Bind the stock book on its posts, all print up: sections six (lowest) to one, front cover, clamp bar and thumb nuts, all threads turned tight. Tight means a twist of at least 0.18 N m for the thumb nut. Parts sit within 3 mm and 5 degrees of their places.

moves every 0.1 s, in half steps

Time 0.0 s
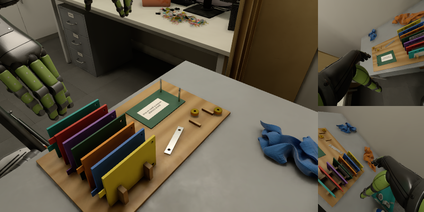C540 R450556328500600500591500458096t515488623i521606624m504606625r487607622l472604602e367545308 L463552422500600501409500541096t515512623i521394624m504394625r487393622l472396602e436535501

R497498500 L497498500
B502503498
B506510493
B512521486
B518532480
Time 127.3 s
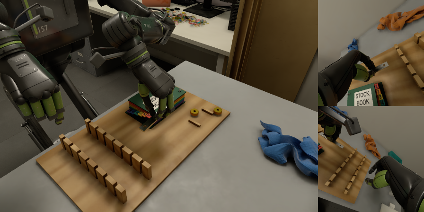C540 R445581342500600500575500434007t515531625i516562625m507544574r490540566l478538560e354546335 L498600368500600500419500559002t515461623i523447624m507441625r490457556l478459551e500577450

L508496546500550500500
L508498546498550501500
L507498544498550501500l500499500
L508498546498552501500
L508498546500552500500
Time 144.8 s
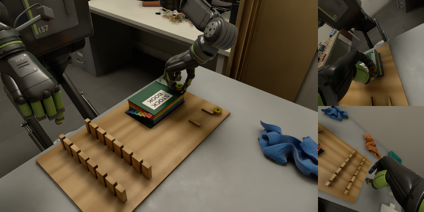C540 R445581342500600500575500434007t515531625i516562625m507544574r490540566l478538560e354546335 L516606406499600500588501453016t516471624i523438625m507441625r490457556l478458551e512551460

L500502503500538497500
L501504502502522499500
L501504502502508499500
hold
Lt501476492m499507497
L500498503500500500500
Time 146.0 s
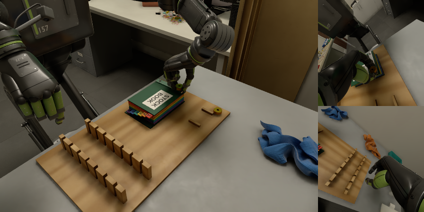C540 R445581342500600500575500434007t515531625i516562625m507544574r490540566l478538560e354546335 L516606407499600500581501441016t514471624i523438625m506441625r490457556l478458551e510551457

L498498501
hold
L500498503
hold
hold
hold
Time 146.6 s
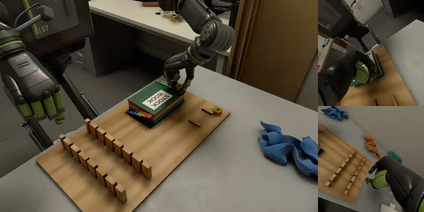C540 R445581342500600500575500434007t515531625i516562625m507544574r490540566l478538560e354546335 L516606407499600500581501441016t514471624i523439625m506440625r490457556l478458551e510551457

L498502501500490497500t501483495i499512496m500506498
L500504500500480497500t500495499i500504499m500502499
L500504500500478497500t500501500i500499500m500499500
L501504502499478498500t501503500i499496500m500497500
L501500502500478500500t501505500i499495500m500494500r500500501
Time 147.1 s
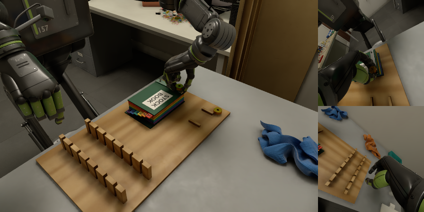C540 R445581342500600500575500434007t515531625i516562625m507544574r490540566l478538560e354546335 L516607406501600500590499456021t514473624i523436625m506438625r490457556l478458551e511552460

L500494503500478500500t501509500i500489500m500487500r500502503l500501501
L497484503500480500500t501506500r500502506l500502503
L498474504498482501500t501503500i501495500m500494500l500502505
L500468503498482501500r500500503l501501503
L500468503500482500500r500500502l501502503
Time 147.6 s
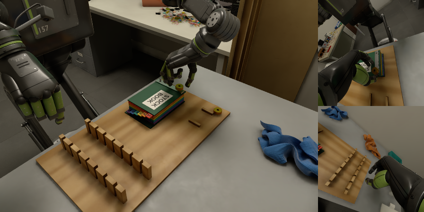C540 R445581342500600500575500434007t515531625i516562625m507544574r490540566l478538560e354546335 L516602406500600500596500472037t515479624i524427625m506427625r490459562l478460555e513550464

L500478503i500501500m501501500r500500502l501502503
hold
Lr500500502
Lr500500502l500500501
Ri500501500 Ll500499501
Rt514506499i499511501m499498506r500500501 Lr500500502
Rt538522491i500541498m498509531r500498515l501499504 Ll500499501
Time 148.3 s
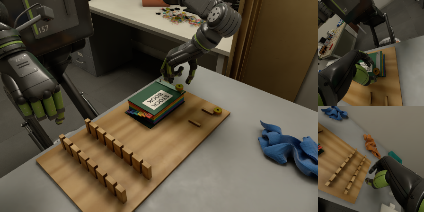C540 R445581342500600500575500434007t518532625i515565626m506544575r490540566l478538560e354546335 L516600406501600501597500475037t515479624i524428625m507428625r490460565l479461559e514549465

Rt548540477i504563486m496551551r497523547l497508529
Rt536552462i510564474m496597531r492574549l487543544
Rt505555456i509540477m500596500r493604514l478573528
Rt492536469i507517486l482572501
Rt492515487i503505495m502519486r500530486l492539489
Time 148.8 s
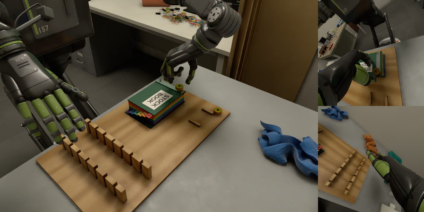C540 R445581342500600500575500434028t563599577i524639602m504644611r483634607l459603600e354546335 L516600406501600501597500475037t515479624i524428625m507428625r490460566l478461559e514549465

Rt499498503i498492507m500501499r500504497l499512492
Rt498485511i492464523m499463518r501477514l500496502
Rt487472514i491430526m500414506r504428510l507465512
Rt474460507i495425516m502405471r507406475l516431494
Rt467457495i499443502m503435453r506429453l518432466
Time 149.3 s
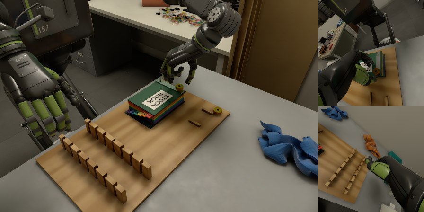C540 R445581342500600500575500434000t547576589i516578629m504566615r487569614l470579604e354546335 L516600406501600501597500475037t515479624i524428625m507428625r490460566l478461559e514549465

Rt476472493i501469495r504471455l507459456
Rt486482496i500490497r501496481l504490473
Rt494494497i501495499m500499494r500499493l504500493
Rm500500496r500500496l501501497 L500498503500498500500
Rt498498498 L504498502500490500500e500492503
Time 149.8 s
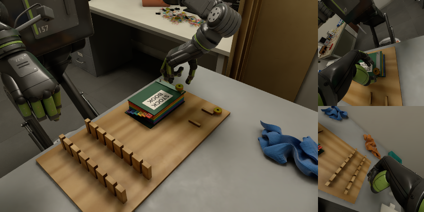C540 R445581342500600500575500434000t523545582i517549625m506544576r490540568l477538562e354546335 L516600406501600501597500476037t515479624i524428625m507428625r490460566l478461559e514549465

L509498498499482498500
Rm500500499 L514498495497470500500
L520498493498460501500
L527500492498450501500
L532500488498442501500
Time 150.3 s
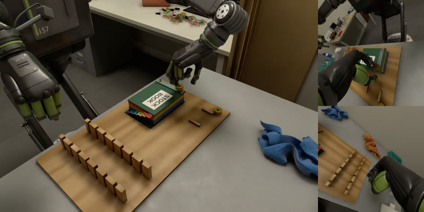C540 R445580342500600500575500434000t521544581i517548624m506544574r490540567l477539560e354547335 L520600404500600500600500506037t515479624i524428625m507428625r490460566l478461559e515549469

L535500488498436501500
L534500487500434500500e510496533
L534498487499434498500e512494538
L535496485497434500500e510496539
L536498487498432501500e507496542
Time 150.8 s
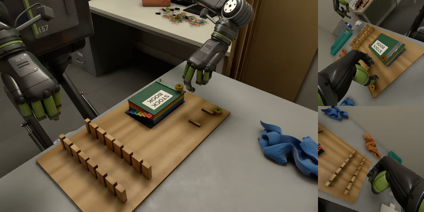C540 R445581342500600500575500434000t521544581i517548624m506544574r490540567l477539560e354546335 L530600400500600500578500562037t515479624i524428625m507428625r490460566l478461559e518549479

L535498488500432500500e508490533
L534496487500432500500e505488533
L532496485499432498500e504484529
L535496485499434498500
L534498487498434501500
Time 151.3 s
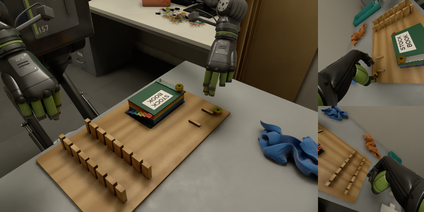C540 R445580343500600500575500434000t521544581i517548624m506544574r490540567l477539560e354546335 L540600396501600500527500596037t515479624i524428625m507428625r490460566l478461559e519545487

L531498486498438501500
L526502488499446498500
L518534493500462500500e498492491
L507566496500480500500e500512484
L503570500500492500500
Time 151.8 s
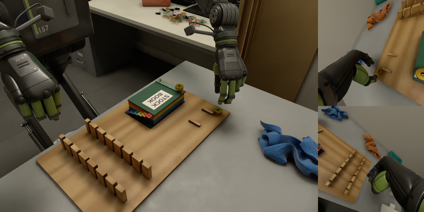C540 R445581343500600500575500434000t521544581i517548624m506544574r490540567l477539560e354546335 L546608393500600500485500599037t515479624i524428625m507428625r490460566l478461559e519543486

L501550502
L498524501
hold
L497498503
hold
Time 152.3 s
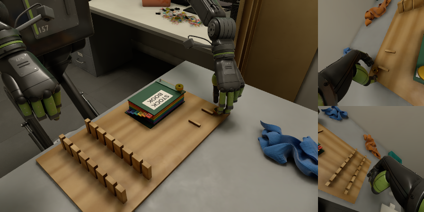C540 R445580343500600500575500434000t521544581i517548624m506544574r490540567l477539560e354546335 L546615393500600500485500599037t515479624i524428625m507428625r490460566l478461559e519546485

hold
L498502501
L498508501
L497510503
L497508503
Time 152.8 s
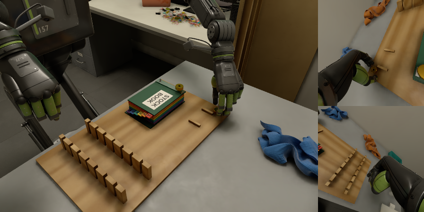C540 R445581342500600500575500434000t521544581i517548624m506544574r490540567l477539560e354546335 L546617393500600500485500599037t515479624i524428625m507428625r490460566l478461559e519547485

L498508501
L497510500
L497510500
L498508501
L500508503
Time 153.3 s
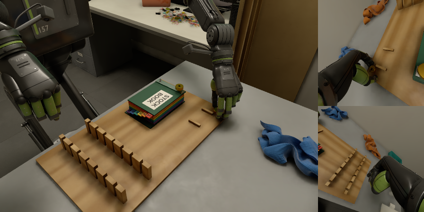C540 R445581342500600500575500434000t521544581i517548624m506544574r490540567l477539560e354546335 L546619393500600500485500599037t515480624i524428625m507428625r490460566l478461559e519549485

L498498501t500499500
hold
hold
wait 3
Lt500495500i500505500m500505500
hold
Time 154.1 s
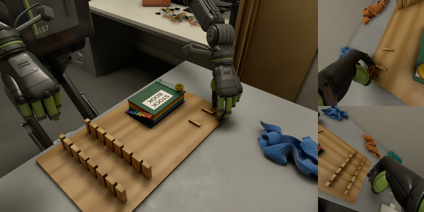C540 R445581343500600500575500434000t521544581i517548624m506544574r490540567l477539560e354546335 L546619393500600500485500599035t515478624i524428625m507428625r490460566l478461559e519549485

Lt500495500i500505500m500505500
Lt500495500i500505500m500506500
Lt500495500i500505500m500505500
Lt500495500i500506500m500506500
Lt500495500i500506500m500506500
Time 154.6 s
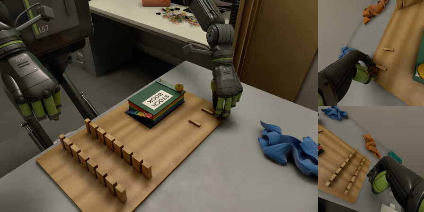C540 R445581342500600500575500434000t521544581i517548624m506544574r490540567l477539560e354546335 L546619393500600500485500599021t515472625i524436626m507437626r490460566l478461559e519549485

Lt500497499i500502499m500502499
Lt500491497i499503498m499503498r500500498l501500499
Lt501485496i499505498m499505497r500500497l501500497
Lt501484495i499506498m499506497
Li499507498m500507497r500500497
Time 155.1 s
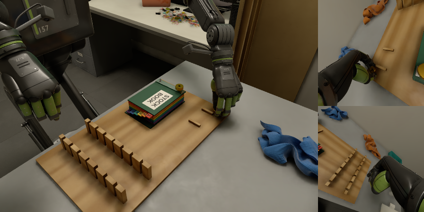C540 R445581342500600500575500434000t521544581i517548624m506544574r490540567l477539560e354546335 L546619393500600500485500599018t515470624i524437625m506438625r490460564l479461557e519549485

Lt501486496i499508498r500500497l501500498
Ll501500498
Lr500500497l500500498
Ll500500498
Lr499500497l500500498
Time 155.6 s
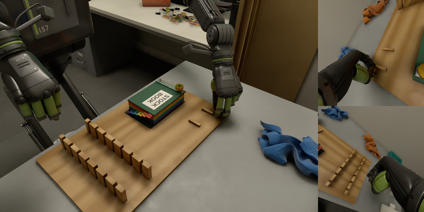C540 R445581342500600500575500434000t521544581i517548624m506544574r490540567l477539560e354546335 L546619393500600500485500599017t515470624i524438625m506438625r491460560l479461554e519549485

R501498504500498500500 L498492504
R510502515499492496500 L498472504r500499498l500499498
R522508528499484493500 L498446501
R534514545498476489500 L498418501
R546518556495468486500 L494406505500494500500r499499499l500499499e496448511
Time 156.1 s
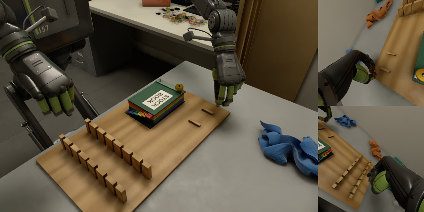C540 R451583349506600499583494445000t521544581i517548624m506544574r490540567l477539560e356548335 L545607393500600500484500599017t515470624i524437626m506438625r491459558l479460552e519544487

R555522566496460483500 L479428516500478500500
R560524572497458481500 L464462526500464500500
R559524571497458481500 L455486534501454502500r500499499l500499500e491450526
R555522566497460481500 L451496535501448502500e494470527
R557524565497460481500 L447500536501442502500e499492520
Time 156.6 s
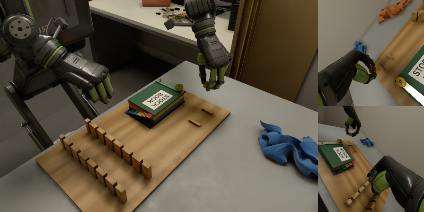C540 R467590367522598501596479480000t521544581i517548624m506544574r490540567l477539560e365554334 L535600401500600501449500586017t515470624i524437626m506438625r490458556l478458551e517531494

R562526571497456479500 L444498539498436501500e499496511
R564528574497454479500 L442498540498432501500
R564526574497456479500 L440496541500432500500
R559526568496458480500 L440496541500434500500
R553524560497462481500e553516509 L440498541501434502500e490480455
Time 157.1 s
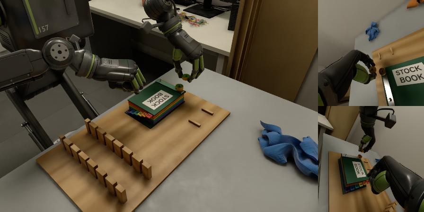C540 R485597387537592510590462520000t521544581i517548624m506544574r490540567l477539560e380562335 L520599411501600499409501541017t515470624i524438626m506438625r490458556l478458551e517528494

R538532544498474486500 L439500543501432502500e489480448
R521544524499486493500 L436500542501432502500e490486445
R506548510500494497500 L439498540501436502500e488490447
R500540503 L444498539503440503500e484484448
R498524501 L452498534503448503500e483484454
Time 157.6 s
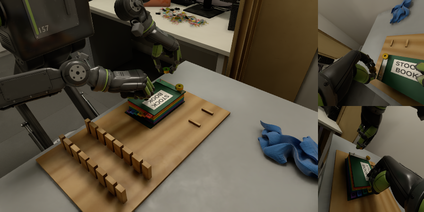C540 R489608391540591514586458529000t521544581i517548624m506544574r490540567l477539560e385569338 L505599422501600499401501484017t515470624i524438626m506438625r490458556l478458551e514523481

R498508501 L460500527501456502500
L472510519501468502500
R500498500 L484520512501482502500i498509497r500499499
L492518507501492502500
hold
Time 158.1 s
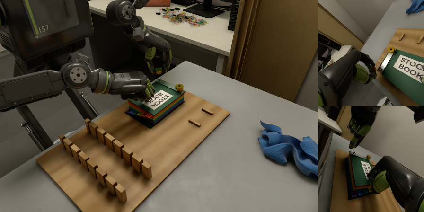C540 R490609391540591514586458529000t521544581i517548624m506544574r490540567l477539560e385570338 L500603425500600500406500465017t515470624i524438625m506438625r490457556l478458551e512524475

hold
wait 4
R497498500 L498498501
hold
hold
hold
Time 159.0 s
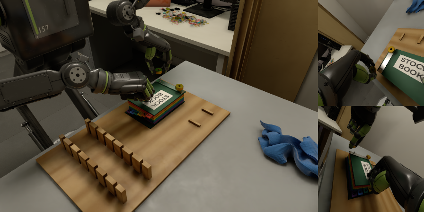C540 R489609391540591514586458529000t521544581i517548624m506544574r490540567l477539560e385570338 L500603425500600500406500465017t515470624i524438625m506438625r490457556l478458551e512524475

L502500487
L506502473
L506504473
L503506482
L501508492
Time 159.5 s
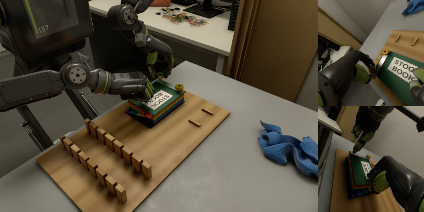C540 R489609391540591514586458529000t521544581i517548624m506544574r490540567l477539560e385570338 L501604420500600500406500465017t515470624i524438625m506438625r490457556l478458551e512526471

L499510498
L498510501
L500508503
L498504501
L498502501
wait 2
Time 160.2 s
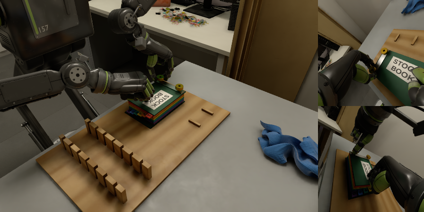C540 R489609391540591514586458529000t521544581i517548624m506544574r490540567l477539560e385570338 L501606420500600500406500465017t515471624i524438625m506438625r490457556l478458551e512527470

R500502503
R501510502
R500516500
R500520500i500499500
hold
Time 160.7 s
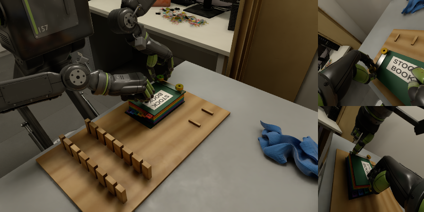C540 R490610391541590514585456529000t521544581i517547624m506544574r490540567l477539560e385571338 L501606420501600500406500465017t515470624i524438625m506438625r490457556l478458551e512527470

Ri500501500
hold
Ri499502501
hold
hold
hold
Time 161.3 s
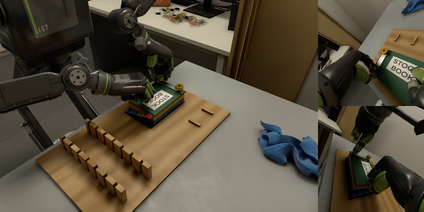C540 R490610391541590514585456529000t521544580i517547624m506544574r490540567l477539560e385571338 L501606420500600500406500465017t515470624i524438625m506438625r490457556l478458551e512527470

R499518498 L498502501501510502500t502479493i498512496m500509497
L498502501501524502500t503475491i498514495m500511496
R500516500 L500502503501540502500
R500514500 L500500503500554500500e506490534
Ri499500500 L500500503498566501500i497514495
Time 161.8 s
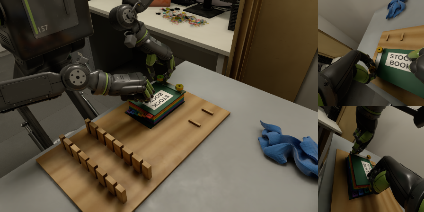C540 R489610391541590514585456529000t521544580i517548625m506544574r490540567l477539560e385571338 L501606420500600501400500497016t516470624i524438625m507438625r490457556l478458551e513526475

Ri500499500 L501502502498572501500
Ri499500500 L501500502500576500500e512498572
L500500503500578500500
Ri500501500 L500500503500578500500
L500500503498576501500e508526588
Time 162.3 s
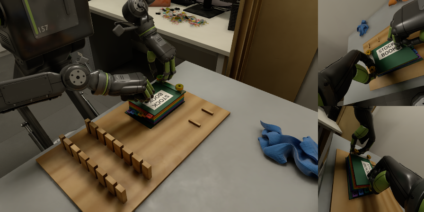C540 R490610391541590514585457529000t521544580i517547624m506544574r490540567l477539560e385571338 L501606420500600501422499562016t517470624i524438625m507439625r490457556l478458551e516526494

L500500503498576501500
Ri500501500 L500500503500578500500e503538582
L500500503500578500500
L501500504498576501500t500476491
L501500504498568501500
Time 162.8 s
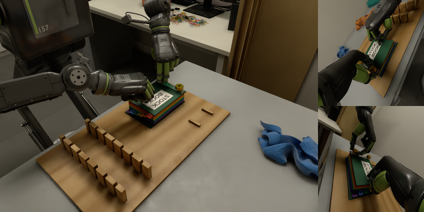C540 R490610391541590514585457529000t521544581i518546624m506544574r490540567l477539560e385571338 L501606420500600501481499598016t517470624i524438625m507439625r490457556l478458551e516533512

L500500503500562500500
L501500502500560500500e502518506
Ri499502501 L501500502500560500500e508546509
L501500502498560501500e510560502
Ri499502501 L501500502500566500500
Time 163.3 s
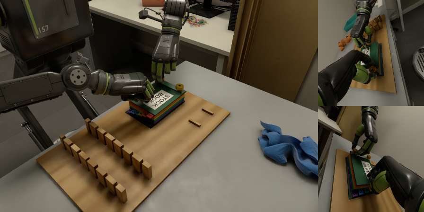C540 R490610392541590514585457529000t521544581i517548625m506544574r490540567l477539560e385571338 L501607420500600500536500593016t517469624i524438625m507439625r490457556l478458551e517539514

Ri499502501 L501500502500574500500
L500500503501578502500t499476492
L500500503501578502500
R499514498 L500502503501576502500
L501502502500576500500
